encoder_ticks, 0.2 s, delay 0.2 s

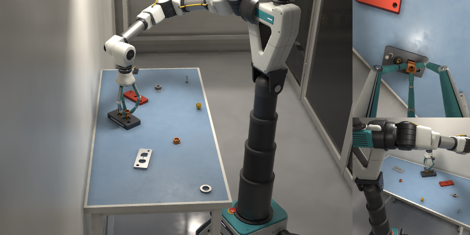R joints 58 64 -77 86 -103 73 113, 494 -375 913, 0 0 -100, -1 100 0, 22, tips 0 -17 199, 16 9 199, -14 8 199. Torso joints 526. Base. Camera 1282 1504 2113, -42 -75 -52, -88 48 1
2711,2771,1168,3027,871,2881,3329,22,0,-17,199,16,9,199,-14,8,199,526,0,0,2048

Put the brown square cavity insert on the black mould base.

2708,2768,1169,3020,872,2880,3344,7,0,-6,196,1,0,193,1,1,194,526,0,0,2048
